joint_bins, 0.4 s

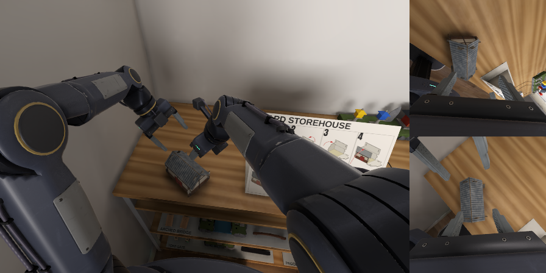R joints -81 38 -61 100 35 48 134, 432 62 195, 27 35 -90, 79 -61 0, 62. L joints -28 23 -36 89 24 72 35, 478 158 198, 2 -49 -87, 74 -58 34, 90. Torso joints 518. Base. Camera 52 10 653, 69 7 -72, 11 -99 0

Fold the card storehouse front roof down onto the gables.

128 128 128 127 127 129 129 215 128 128 128 128 128 129 129 208 128 128 128 128
